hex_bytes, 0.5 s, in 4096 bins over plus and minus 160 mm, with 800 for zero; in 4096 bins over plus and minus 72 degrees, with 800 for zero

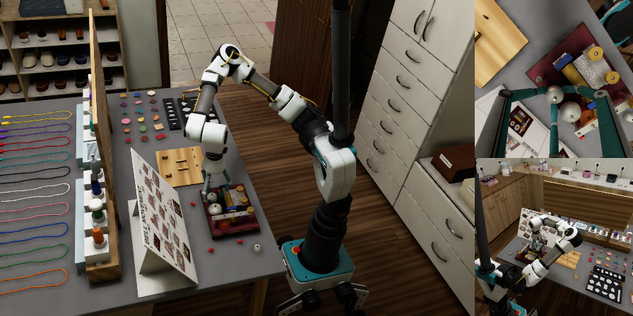R -30 1162 1070, -3 100 -1, 57 1 -82, 35, tips 0 -22 199, 21 14 199, -22 13 200. Base. Camera 1228, 4 67 74, 100 -6 0

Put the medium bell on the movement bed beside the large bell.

7FF7F9816800800800E0880079E81486583B822794842824800800800
